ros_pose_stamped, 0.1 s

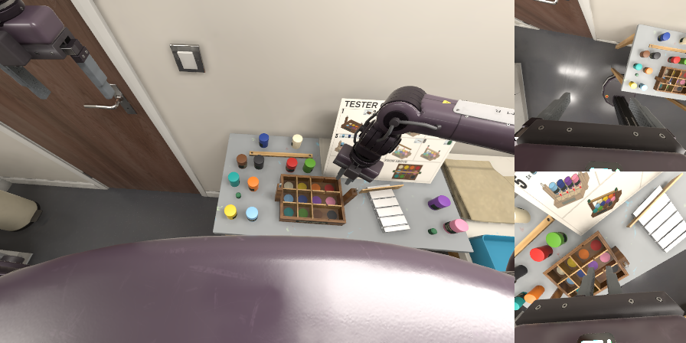R 398 -273 155, 0 0 -100, -57 -82 0, 20. L 420 333 473, 0 0 -100, 0 -100 0, 110. Base. Head 0 62. Camera 119 0 729, 47 0 -88, 0 -100 0
right_pose: {position: {x: 0.3979, y: -0.2732, z: 0.1554}, orientation: {x: 0.954, y: -0.301, z: 0.000, w: 0.001}}
right_gripper: {position: 0.0202}
left_pose: {position: {x: 0.4204, y: 0.3327, z: 0.4727}, orientation: {x: 1.000, y: 0.000, z: -0.001, w: 0.001}}
left_gripper: {position: 0.1100}
base: {forward: 0.0000, left: 0.0000, turn_left: 0.000}
head: {pan: 0.000, tilt: 1.083}

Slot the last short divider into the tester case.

right_pose: {position: {x: 0.4020, y: -0.3114, z: 0.1527}, orientation: {x: 0.927, y: -0.374, z: 0.000, w: 0.001}}
left_pose: {position: {x: 0.4206, y: 0.3325, z: 0.4726}, orientation: {x: 1.000, y: 0.000, z: -0.001, w: 0.000}}
base: {forward: -0.0001, left: -0.0001, turn_left: 0.000}
head: {pan: 0.002, tilt: 1.081}
